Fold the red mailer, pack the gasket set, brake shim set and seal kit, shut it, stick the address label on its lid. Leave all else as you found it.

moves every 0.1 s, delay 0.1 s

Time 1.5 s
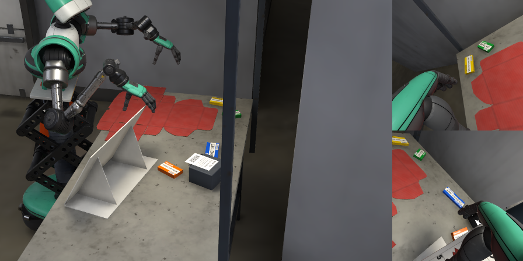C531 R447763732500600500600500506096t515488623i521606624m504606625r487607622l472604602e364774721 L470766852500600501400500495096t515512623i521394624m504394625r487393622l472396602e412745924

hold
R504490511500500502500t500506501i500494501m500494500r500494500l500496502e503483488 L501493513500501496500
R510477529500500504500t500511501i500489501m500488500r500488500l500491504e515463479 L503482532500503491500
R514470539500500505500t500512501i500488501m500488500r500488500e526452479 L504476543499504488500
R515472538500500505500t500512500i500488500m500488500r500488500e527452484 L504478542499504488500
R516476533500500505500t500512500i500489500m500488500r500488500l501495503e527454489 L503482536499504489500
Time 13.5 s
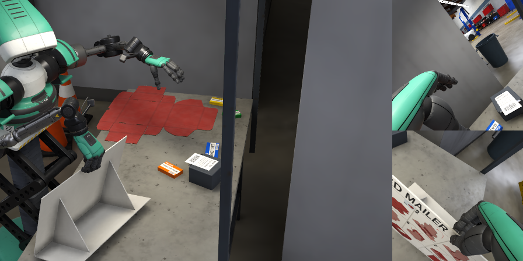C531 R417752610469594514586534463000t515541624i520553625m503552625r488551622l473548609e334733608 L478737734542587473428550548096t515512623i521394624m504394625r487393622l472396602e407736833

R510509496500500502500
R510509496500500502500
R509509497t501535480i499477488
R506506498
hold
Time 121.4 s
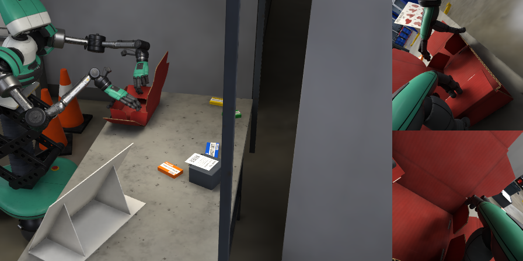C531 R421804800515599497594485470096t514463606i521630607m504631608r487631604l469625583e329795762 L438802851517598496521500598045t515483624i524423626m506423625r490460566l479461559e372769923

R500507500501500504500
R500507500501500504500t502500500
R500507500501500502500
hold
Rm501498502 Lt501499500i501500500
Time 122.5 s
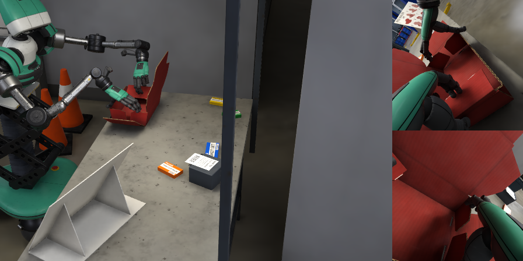C531 R420805800509600499595491469096t515463606i521630607m504632607r487631604l469625583e330795763 L438802851517598496521500598046t515483624i524423625m506423625r490460566l479461559e372769923

R500505500500500502500i500489509m500487510r500489509l503490510 Li500501501
R499504500500500503500i500488509m500486510r500488509l502490510
R499504500i500495504m500486510r500495504l501496504
R499505500501500504500i500497502m500491505r500497502l500498502
R499505499t500500499i500499501m500491505r500499501
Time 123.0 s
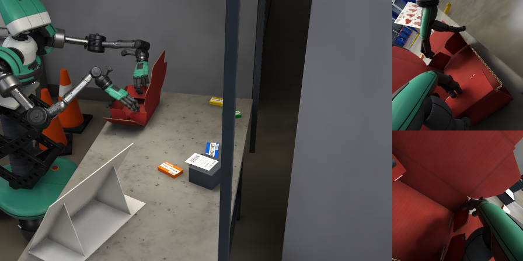C531 R420804801510600498595490469096t515463607i521618616m504627613r487619614l471615594e330795763 L438802851517598496521500598046t515483624i524423626m506423625r490460566l479461559e372769923

R499505499502500505500m500491505
R499504500m500492505 Li500500499
hold
Rt500505504i500497501m501495501
Rt500515510i500490504m501492502 Lt500499501
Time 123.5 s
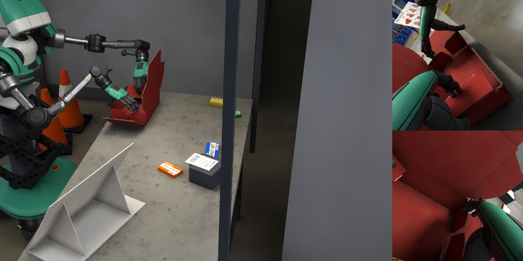C531 R420803801508600499595492469096t515463606i521617617m503625615r487618615l472614595e330794764 L438802851517598496521500598046t515483624i524423625m506423625r490460566l479461559e372769923

R500505500501500504500t501526515i500483506m501488504 Li500501500
Rt501526513i500484505m500487504r500497502l500497502 Lt500499500
Rt501518508i500491503m500490504r500495503l500496503
Rt500512505i500492504m500486508r500492505l500493506
Rt500511503i500496503m500490506r500491505l500494505 Li500503500m500503500
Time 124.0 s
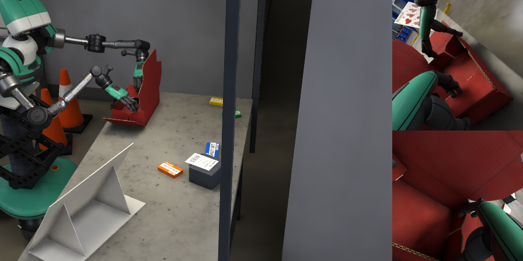C531 R419803801507600499595493469096t516486620i521599623m504619616r488615616l472612596e331794764 L438802851517598496521500598046t515484625i524423625m506423625r490460566l479461559e372769923

R500506499t500504501i500503500m500491505r500497502l501497503 L500502501i500505500m500505500
R499508499t499494497i500516494m499496501r500506497l500505496 L499503502
Rt500487494i500521491m499500499r500511493l500508493 L500505503i500505500m500505500
Rt504485494i500517492l500508494 L501507503i500505500m500505500
Rt499491495m499500500l500506495 L501509503i500499500m500505500
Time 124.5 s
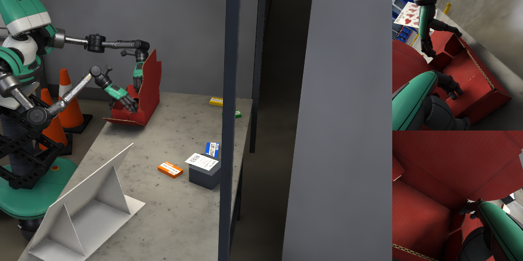C531 R419803801508600498595492469096t515483620i521610621m505620617r488615617l472610599e330794764 L438803852517598496521500598041t515483625i524426625m506428625r490460566l479461559e372770924

Rt499497498r500502499 L501509503i500498500m500502500
Rm499498502l499503498 L502508503t500492499i500503500m500503499
Rm499497503 L502507504r500500499l500500499
Rm499496504 L502505503r500500498l500500498
Rm499495504 L502504503i500502499
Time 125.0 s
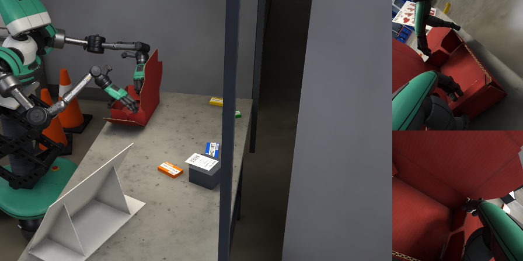C531 R419803801508600499595492469096t515475615i521619616m504623615r487620614l472616594e330794764 L438806853517598496521500598032t515477624i524429625m506431625r490460565l479461559e371771924

Rm499494504 L502504503t500496499i500505499m500505499
L502504503r500499499
Rm499493503 L502502503t500497500
L502501503t500498500m500504499
Rm499493503 Li499504499m500504499
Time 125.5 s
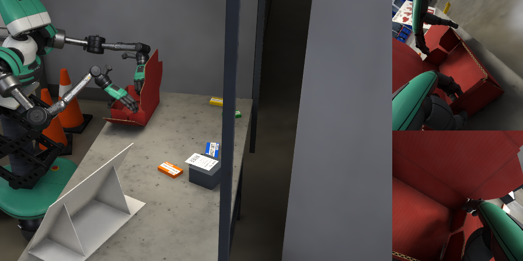C531 R419803801508600498595492469096t515475615i521619616m504622617r487620614l471616593e330794764 L438808854517598496521500598025t515472623i524432625m506433625r490459563l478461557e371772925

Rm499492504 L502500503t500498500m500505499
hold
Li500504500
Rm499492503 Lt500498500i500505500m500505499
Rm499491503 Lt500497499i500506499m500506498r500500499l500500499
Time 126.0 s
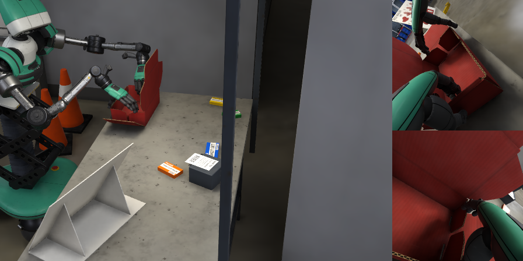C531 R419803801508600498595492469096t515475615i521619616m504621617r487620614l471616593e330794764 L438808855517598496521500598021t516470623i523433625m506434625r490459563l478461557e371772925

Lt500495499i499506499m500507498
Lt500494499i499507499m500507498
Rm499491504 Lt500494499i499506499m500507498l501500499
Lt501493498i499507498m500508498r499500499
Rm499490504 Lt501492498i499508498m500509498
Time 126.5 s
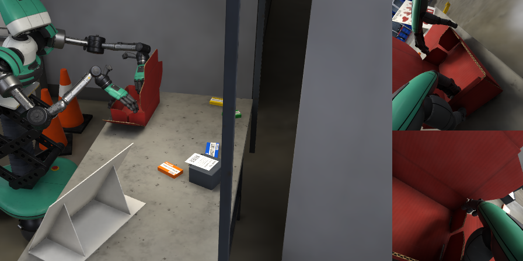C531 R419803800508600498595492469096t515475615i521619616m504621617r487620614l471616593e330794764 L438808855517598497521500598013t516466623i523437625m506438625r490459562l478461556e371772925

Lt501491498i499508498m499509497
Lt501490497i499508498m499510496r500499499l500499499
Lt501488496i499509498m499511496
Rt500502501i500499500m500496501r500498501l501498502 L501499501497500501500t501486495i499510497m499511495
Rt500507503i500496502 L501499502490500502500t502485495m499512495r500500499
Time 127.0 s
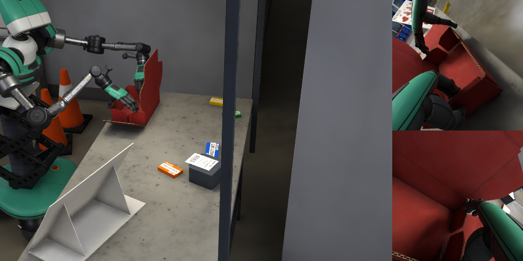C531 R419803801508600498595492469096t515475615i521619616m504621617r487620614l471616593e330794764 L438808855517598497521500598009t516464623i523440625m506440625r490459561l479460555e371772925

Rt500514506i500492504m500494502r500498501 L502500504484500504500t502484494i499510496l500500499
Rt501522507i500488504m500491503 L502501505481500504500t502483493i498511496m500513494r500500499
Rt501525507i500489504m500490504r500496503l500497503 L502501504481500504500t503483493i498512496m500514493e493511506
Rt501520505r500496503 L502501504481500504500e494511505
Ri500498501 L502500502484500503500t503483494i498514495m499516492r500499499l501500499
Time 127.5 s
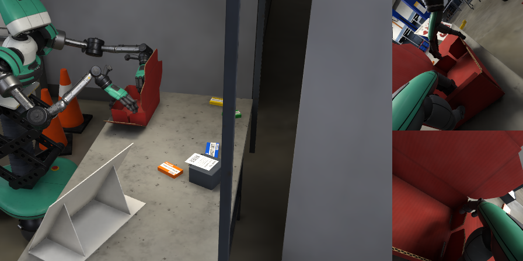C531 R419803801507600499595493469096t514488621i521606621m504622615r488617615l472614596e330794764 L438808856512595472521525595006t515462622i524440625m506440626r490459560l478459554e368777928

R500506500501500503500t502507502r500497502l500498501 L501502501491500502500t503483493m499517491r500499498l501499498
Rt502509503i500497503m499485508r500493504l500493505 Li497515494r500499498
Rt502504502i500499502r500491504l500493505 L500500499r500499498l500499498
Rt502501501i500500501m500487507l500494504 Lt502483494m497518490r500499498
Rt502498500i500503499
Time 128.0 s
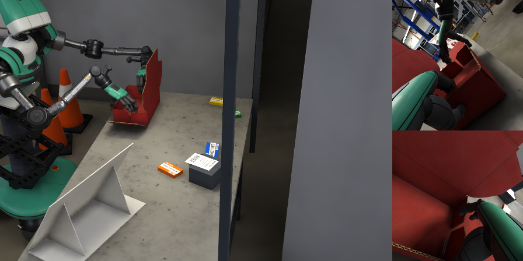C531 R419803801508600499595492469096t513493623i521603624m504621618r488608621l472606601e330794764 L439808856509591459520539590005t516461621i524440626m509440626r490457557l479458552e367780928

Rt502497499
Rt502497499i500503499m500489504
Rt501499500i500501500m500488505r500498500l500499501
Rt500493497i500509496m500497500r500513493l500510493 L500499500
Rt500490496i500509495l500512492 L499499500
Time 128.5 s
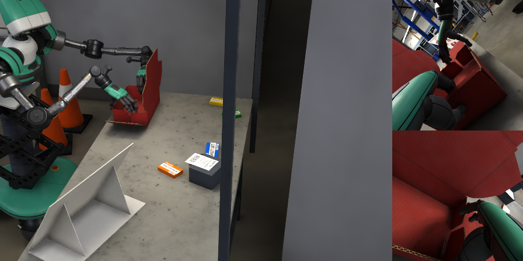C531 R419803801508600498595491469096t515488622i521607623m504620619r488604622l472603603e330794763 L439808856509591459520538590005t516462622i524441626m511441626r490457556l478458551e367780929

Rt500491495i500507496m500495501r500509496l500506495 L499499500t503482493i497513495m494518490
Rt500494497i500504498m499496502r500503498l500504496
Ri500502499m499495503
Rm499494503l500502499 Lt506478491i498515494
Rm499493503 Lt507474488i498516493m505519489
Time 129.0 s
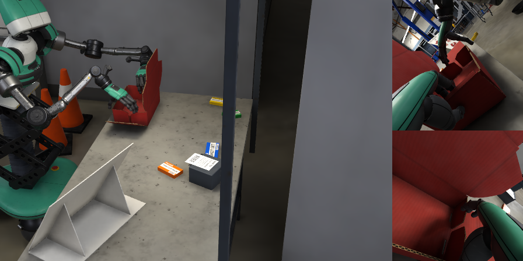C531 R419803801508600499595492469096t515477617i521616618m504621617r488617615l472613595e330794764 L438808856509591459520538590005t514462622i522442625m500442626r490457556l478458551e367780929

R501501500500500500500m499492504 L501501500500500500500t507473487i498517492m505520488
Rm500491504
Lt504475488m499521487
Rm500493502l500501499
hold
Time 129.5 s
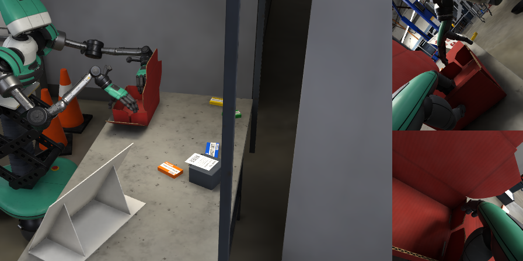C531 R420803801510600498595490469096t515477617i521617618m504618619r488618615l472614595e330795763 L438808856509591460520538590004t516461622i524442625m505442626r490457556l478458551e367780929

Lt504473487i497518492m500522487
R499503500501500503500
R499506499501500505500 L501500499499500501500
R499507499501500506500 L501501499t502481492i495514494m498518489r499500499l500500499
R499507500 Lt501484494i495512495m498516490
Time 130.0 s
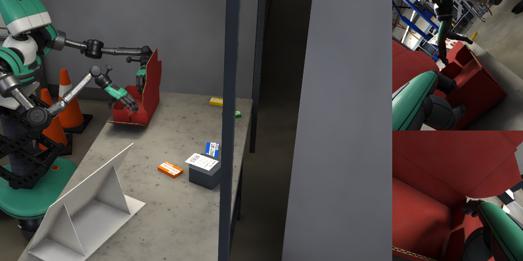C531 R419803801508600498595492469096t515477617i521617618m504617619r488618615l472613596e330794764 L438808856509591459520538590004t517461622i526442625m507442626r490457556l478458551e367780929

L501501499499500500500
R501501499500500500500 L501501499500500500500
hold
Rm500495502
Rm500498501 L500500500
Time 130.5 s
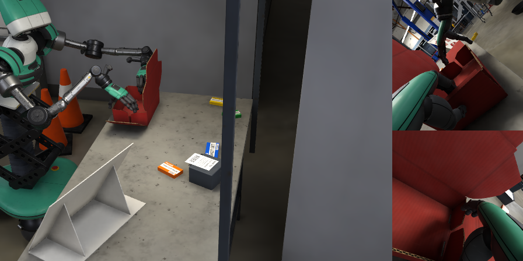C531 R420802800509600498595491469096t515477617i521617618m504615620r488618615l472613596e331794764 L439808856508591460520538590005t518462622i524442625m509443625r489457555l478458550e367780928

hold
Rm500499501
R499504501501500503500
R499507501501500505500m499500500 L500500500499500500500
R499509501501500505500 Lt500482493i498511496m495517490l500500501
Rm500499501
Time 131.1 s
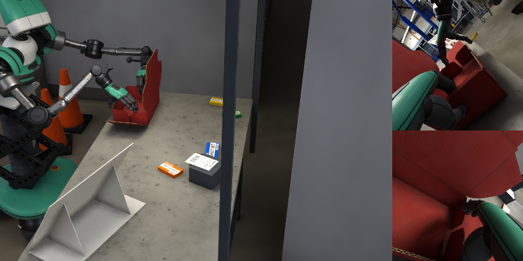C531 R419802801506600498595493469096t515477617i521617618m504616619r488618615l472613596e331794764 L438808856509591459520538590005t518462622i524442625m510443625r489457555l478458550e367780928

hold
Rm501498502
L501500500499500500500
L501501500500500500500t500485494i498509496m495516490l501500500
L501502499506500499500t499489496i499507497m495514491
L501503498513499497500t499491498i499506498m497513492
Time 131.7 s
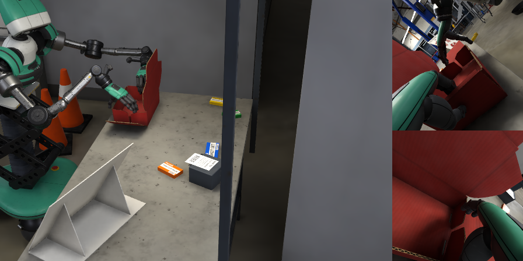C531 R419803801507600498595493468096t515477617i521617618m504617618r488618615l472614595e331794764 L438808856509591460520538590005t517462622i524442625m506442626r489457556l478458551e367780928

L501505497516499496500m500512493
L501508497516500497500t501491497i499505498
Rm501498503 L501512497515500498500t501491497m500511494
L502515497514500498500t501492497i499504498m501510495
L502517498512500498500t501493498i500503499m501508496
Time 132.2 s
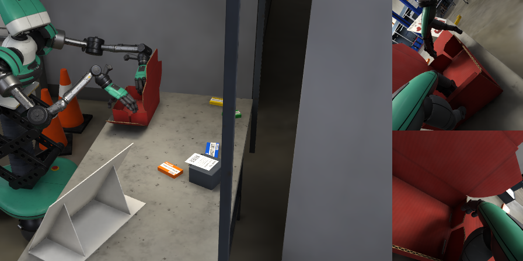C531 R419802801507600498595493468096t515477617i521617618m504618618r488618615l472614595e331794764 L438809855515598484522513597005t516464623i524444624m505445623r489457556l478458551e369775927

L502518499510500499500t501493498i500502500m500507497
L501519500i500501500m499505498
Rm500497502 L501521500t500491497i499503499m500503500
L501522501
Rm500496502 L501523501
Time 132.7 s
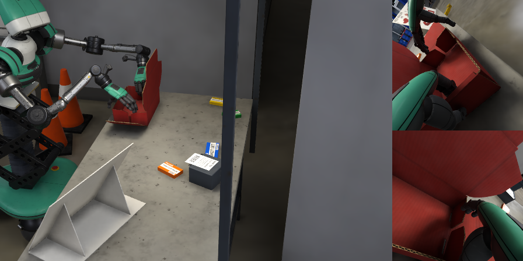C531 R419802801507600498595493468096t515477617i521617618m504619619r488618615l472614595e331794764 L438811855518598494522502598005t516466623i523445624m506446623r489457554l478458551e370774925

hold
hold
hold
R503502500m500495501 L501517502t501486496i499504499m500504499r500500503
R503494499 L501514502t502475490i498509496m499510495l501501501
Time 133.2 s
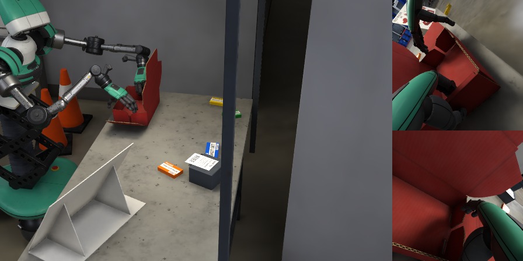C531 R419802801507600498595493468096t515477617i521617618m504619619r488618615l472614595e331794764 L438811855519598494522502598006t516466623i523445624m506446623r489457553l478458551e370774925

R502482498 Lt504466483i497514493m499514492
R501471495m499499500 L501513502l500500501
R499465489m499503499 Lt504466483i498515494m500515492
R498466484m500503499 Lt504466483l500499500
R499477487 L501514501r500500502
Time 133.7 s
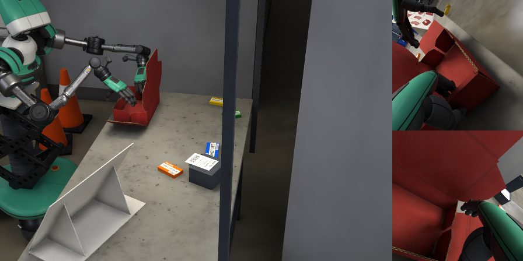C531 R418791798504600499595496468096t515477617i521617618m504616619r488618615l472614595e335790764 L438811855518598494522501597003t516465623i524446624m505447624r489457554l477458551e370774925

Li496514493
hold
hold
R502501500
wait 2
R503502500
hold
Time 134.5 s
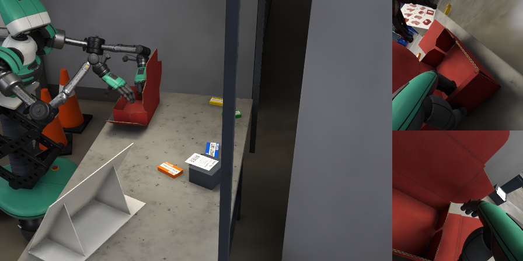C531 R418786795504600499595496468096t515477617i521617618m504617619r488618615l472614595e336787763 L439811855518598494522502598003t517465623i524447624m508447623r489457554l477458551e370774925

hold
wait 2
Rt500502501i501498502m500499501r500493502l499500500
Rt500505504i502494505m501496503r500462503l501482510
Rt501510506i502489506m502492505r501431480l504448507
Rt500509504i502491504m502491505r502436455l506431480
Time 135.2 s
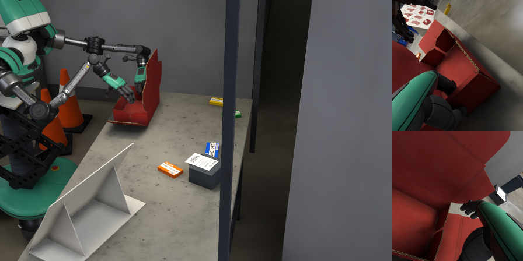C531 R418786795504600499595496468096t515479619i522615620m504616620r488604618l472609599e336787763 L439811855518598494522502598003t517465623i524447624m508447623r489457554l477458551e370774925

Ri501495502r503466453l505448454
Rr502492472l503480458
Rl501498483
Rr500499497
R502501498500498500500t500507502i500493501m500497500r500500498l500501497
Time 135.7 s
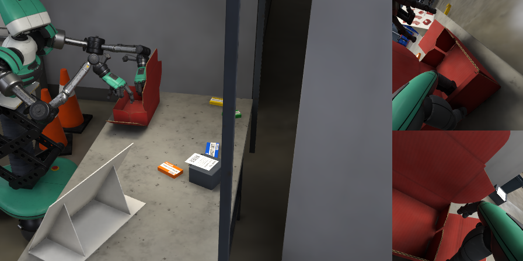C531 R418786795504600499595496468096t515487622i524606624m506607625r490541568l479538562e336787763 L439811855518598494522502598003t517465623i524447624m508447623r489457554l477458551e370774925

R500499485499488497500t500512502i500487501m500491500
R497497470497476495500t500515501i500485501m500487500r500500499
R495496460497470493500i500487500m500487500
R495496460497469492500i500489500m500488500
R495496461497469492500i500495500m500489500
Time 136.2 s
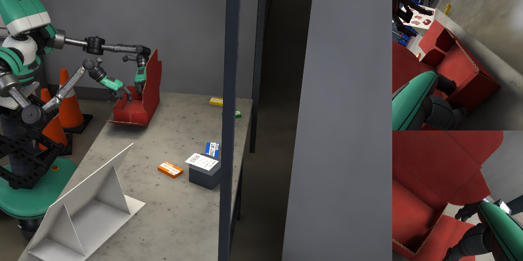C531 R417785786510599498599490495074t514502626i524589625m506594625r490540566l478539559e328788754 L439811855518598494522502598003t517465623i524447624m508447623r489457554l477458551e370774925

R496496461497468492500t500501498i500497500m500495500
R496496460497468493500t500503500m500496500
R496496459497469493500t500506500
R495496460497469492500
R496497463497471492500t500504500i500497500m500498500
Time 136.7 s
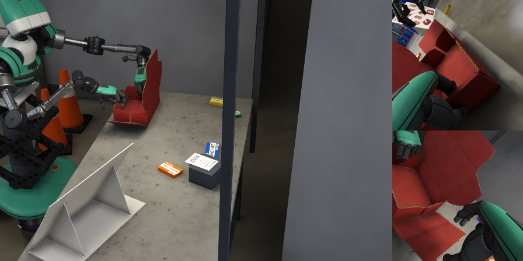C531 R414782766523597501585479548060t515508624i524583625m506583625r490540566l478539559e315786743 L439811855518598494522502598003t517465623i524447624m508447623r489457554l477458551e370774925

R498498476498481495500t501512499i500493500m500494499r500500498l501500498
Rt500501500i501500500m500500501r500500501l501500500
Ri500503500m500502500r500500501l500500501
Ri500504500
Rm500501500
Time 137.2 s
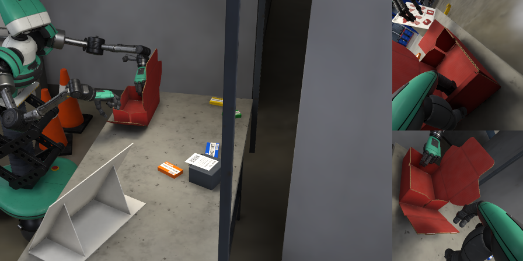C531 R412781756530595506567475570052t515514624i524581625m506581625r490540566l479539559e314784741 L439811855518598494522502598003t517465623i524447624m508447623r489457554l477458551e370774925

R503514493501499500500
R504536481502498498500
R505553474505498496500
R506557477506498494500
R507547492507497494500
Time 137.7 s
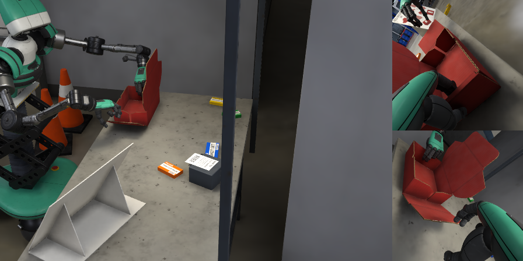C531 R413792750532594510564471571056t515512624i524582625m506582625r490540566l478539560e311788742 L439811855518598494522502598003t517465623i524447624m508447623r489457554l477458551e370774925

R507532511506497495500
R506513522504498496500
R506498525502499498500
R506485525
R506478527
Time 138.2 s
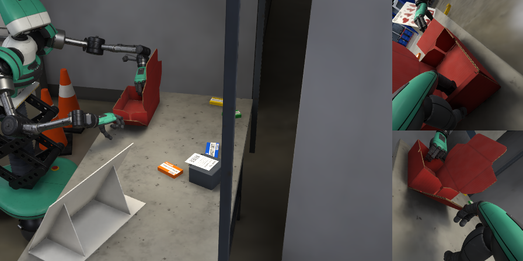C531 R416805755539590520559459570056t515512624i524582625m506582625r490540566l478539560e309795747 L439811855518598494522502598003t517465623i524447624m508447623r489457554l477458551e370774925

R506474529
R507471531
R508472533500499500500
R508478537500498500500
R509485540500495501500
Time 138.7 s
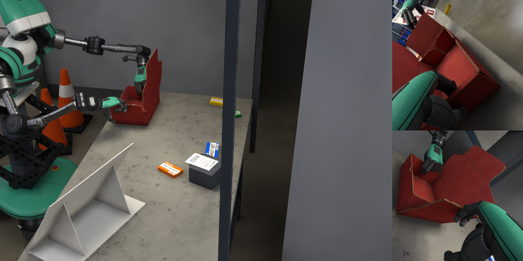C531 R419792769539590520558459570055t515512624i524582625m506582625r490540566l478539560e314794748 L439811855518598494522502598003t517465623i524447624m508447623r489457554l477458551e370774925

R511489542499493501500
R512494542497490502500
R513498542495488503500 L500513501501500502500
R513504539490484505500
R514512533483480508500
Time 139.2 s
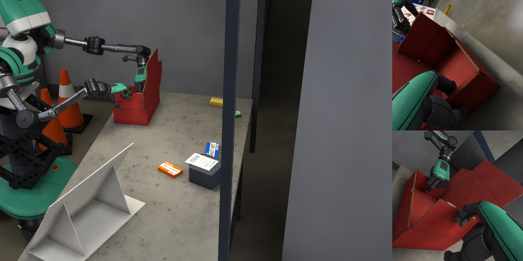C531 R423786790534592521549464579055t515512624i523581625m506582625r490540566l478539560e325790754 L439811855518598494522502598003t517465623i524447624m508447623r489457554l477458551e370774925

R513520525479479509500i501504501
R511525516478481508500i501505501
R507527507482485506500
R505528501489489503500i501503500
R503523498496493501500 L500514502
